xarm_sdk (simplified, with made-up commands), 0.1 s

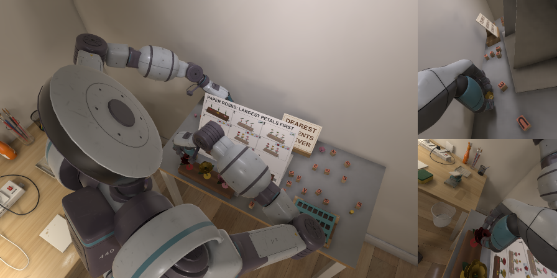R 335 217 141, -1 4 -100, -20 98 4, 21, tips 22 37 153, 34 81 154, 9 77 155. L 659 388 34, 2 -2 -100, -65 76 -3, 27, tips 22 -35 154, 34 -82 155, 9 -82 155. Base. Camera 53 -397 1200, 31 48 -82, 77 -63 -8
right.set_servo_cartesian([335.0, 217.3, 140.6, 177.8, 0.0, -168.5])
right.set_gripper_position(151)
right.move_thumb(21.5, 37.3, 152.9)
right.move_index(33.9, 80.5, 154.5)
right.move_middle(9.0, 77.3, 154.8)
left.set_servo_cartesian([659.0, 387.6, 34.0, -178.1, 0.1, -139.4])
left.set_gripper_position(193)
left.move_thumb(21.5, -34.5, 153.5)
left.move_index(33.7, -82.0, 154.9)
left.move_middle(9.1, -82.1, 154.8)
base.move(0.0, 0.0, 0.0)

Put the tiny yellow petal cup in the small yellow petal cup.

right.set_servo_cartesian([333.9, 217.9, 138.3, 177.8, 0.0, -168.6])
right.set_gripper_position(139)
right.move_thumb(21.4, 38.7, 152.4)
right.move_middle(8.9, 75.5, 153.9)
left.set_servo_cartesian([659.0, 387.6, 26.0, -178.1, 0.2, -139.1])
left.set_gripper_position(181)
left.move_thumb(21.5, -35.2, 153.5)
left.move_index(33.7, -81.0, 154.9)
left.move_middle(9.1, -81.0, 154.8)
base.move(-0.1, -0.1, 0.0)
